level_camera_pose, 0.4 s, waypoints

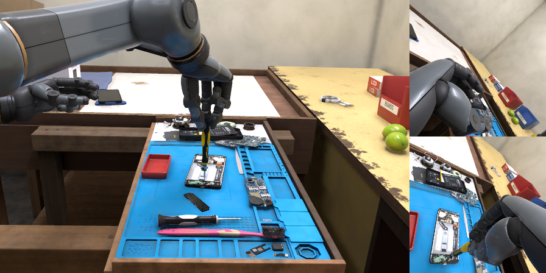R 7 219 650, 7 100 4, 54 -7 84, 4, tips 17 35 123, 24 55 124, 6 56 124, -14 43 56. L -231 203 741, 100 6 -6, -6 5 -100, 42, tips 17 -17 124, 26 -76 124, 6 -75 124, -13 -41 66. Camera 353, 1 36 93, 100 -3 0
R502555413507600504554493584004t500500500i500500500m500500500r500500500 L442551435600506494494505400042t500500500i500500500m500500500r500500500

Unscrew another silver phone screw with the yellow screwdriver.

R503555413508600498598492516000t501511497i500494498m500494497 L442551435600506495494505400042
